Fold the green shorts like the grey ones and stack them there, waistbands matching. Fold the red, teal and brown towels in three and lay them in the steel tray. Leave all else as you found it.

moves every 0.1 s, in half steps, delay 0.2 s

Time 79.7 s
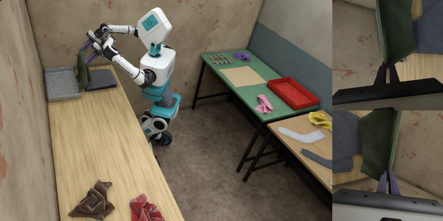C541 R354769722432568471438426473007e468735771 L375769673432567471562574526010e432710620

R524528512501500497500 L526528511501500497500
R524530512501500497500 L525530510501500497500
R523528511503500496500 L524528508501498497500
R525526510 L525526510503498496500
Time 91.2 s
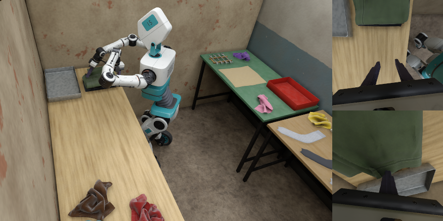C541 R366818698454588489492483402000e456748750 L432791646492600496583509555055e434732574

R488512504
R488512504
R488512508
R488508513
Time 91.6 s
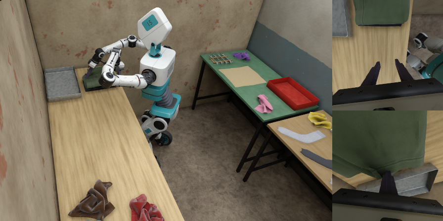C541 R364820698454588489492483402000e456750749 L432791646492600496583509555055e434732574

R488504515
R488502517
R491502518
R492502520
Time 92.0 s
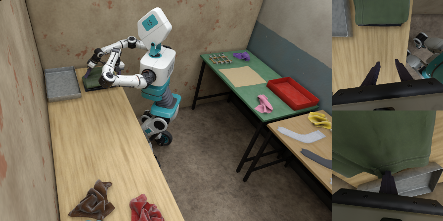C541 R361822701454588489492483402000e455752748 L432791646492600496583509555055e434732574

R492502515
R493500513
R496500509
R497500508
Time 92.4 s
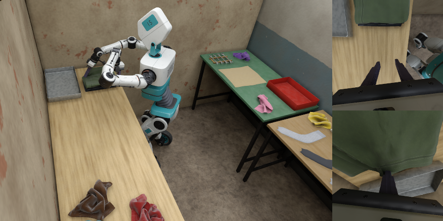C541 R359822704454588489492483402000e455753749 L432791646492600496583509555055e434732574

hold
hold
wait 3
R498494501
R496490504
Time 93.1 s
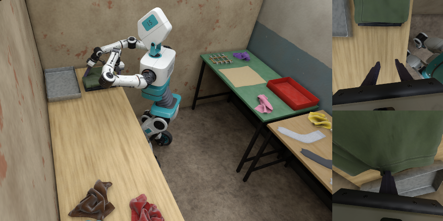C541 R359822706454588489492483402000e455753749 L432791646492600496583509555055e434732574

R494488514501500502500
R489488523
R487490531502500504500
R486496534502502504500
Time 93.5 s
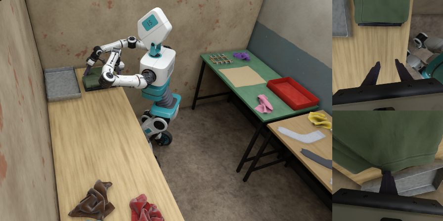C541 R358820707453588489492484402000e456752750 L432791646492600496583509555055e434732574

R489494537503504505500
R496490536503506505510
R507482528499508503506
R520476517497508499509
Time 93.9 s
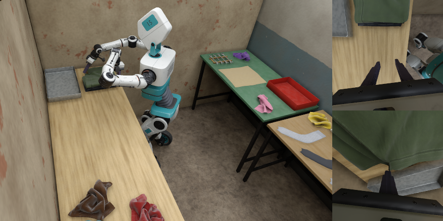C541 R355818715450586492491485402000e456752752 L432791646492600496583509555055e434732574

R525472510498508496500
R526472507499506494513
R527472504499506494500
R529472503499506494513
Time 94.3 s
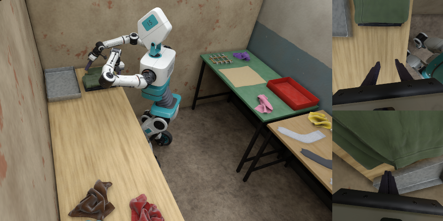C541 R360813719450587494484484403002e459748758 L432791646492600496583509555055e434732574

R528472502499506494500
R529472499500504491506
R529472499501504493500
R529474499501506493504
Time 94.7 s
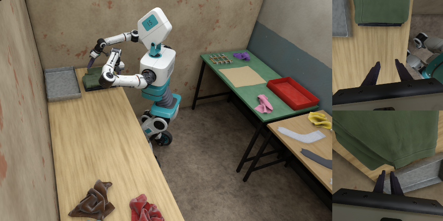C541 R366807720454589495479484403024e461743761 L432791646492600496583509555055e434732574

R526476498499506494500e507474501
R522478495499504494500
R519484497500502496500
R513490498501502497500
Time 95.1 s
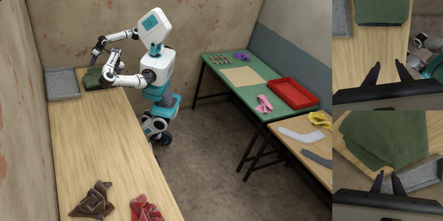C541 R372801719458591497475485404028e463737762 L432791646492600496583509555055e434732574

R506494499
hold
hold
hold
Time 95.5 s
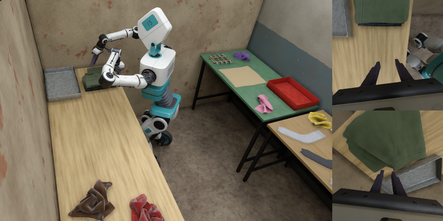C541 R374799719460592498473486405028e463735762 L432791646492600496583509555055e434732574

B495500500
B483500500
B470500500
B463500500
R502498499 B468500500
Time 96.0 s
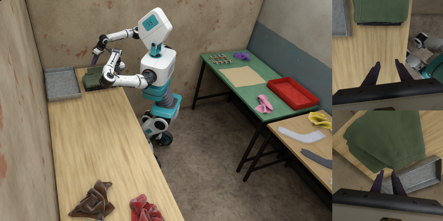C541 R376799718460592498473486405028e466735761 L435792645492600496583508555055e437732573

B483500500
B497500502
B503500505
B502500510
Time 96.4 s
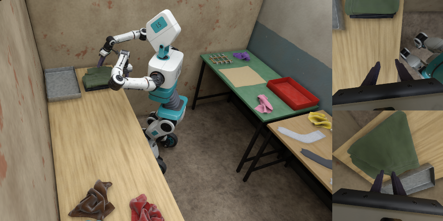C541 R390798714460591498474486405028e479735757 L448791641492600496583509555055e450732569

B500500516
B500500521
R499500498 L499500498 B500500525
B500500529
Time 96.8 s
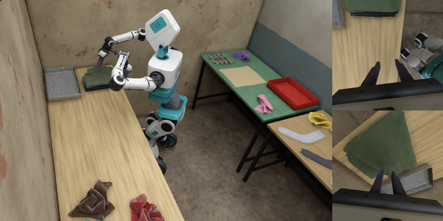C541 R387799711460592497476486404028e475735756 L447791639492600496582509557055e452732566

B500500534
B500500539
R499500498 B500500543
B500500547
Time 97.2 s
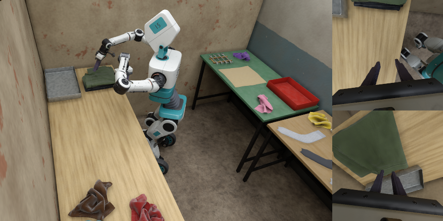C541 R384799696461592493485486402028e467735749 L450791630492600495576509564055e461732559

R499500498500498500500 B500500551
B500500555
B500500558
R502500500 B500500562
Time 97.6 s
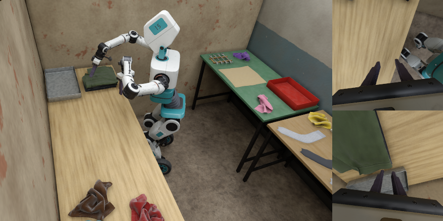C541 R381799676462592488497486401028e456735738 L455791620493600495568509573055e477732549

B500500565
L502500498 B500500568
B500500571
B500500573
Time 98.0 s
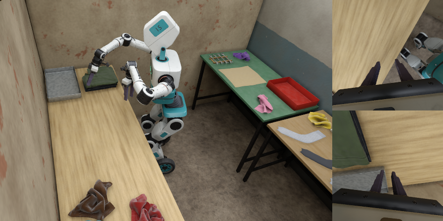C541 R382799643465592480519486403028e444735721 L467791603494600493551509586055e501732539

R500500498 B500500575
B500500578
B500500580
B500500581
